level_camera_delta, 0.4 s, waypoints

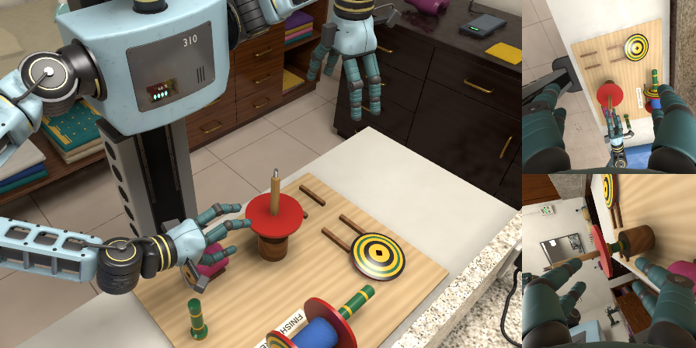R -51 632 525, 76 30 58, -36 93 -1, 66, tips 19 -42 131, 19 41 131, -19 41 131, -19 -41 131. L 140 398 640, 0 100 -1, 44 -1 -90, 112, tips 18 69 130, 19 -69 129, -19 -69 130, -19 69 129. Base. Camera 769, 0 68 73, 100 -1 0

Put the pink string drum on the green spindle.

R470489493519502580501t500500500i500501500m500501500r500499500 L501500500500500500500t500500500i500500501m500500500r500500501 B500500500
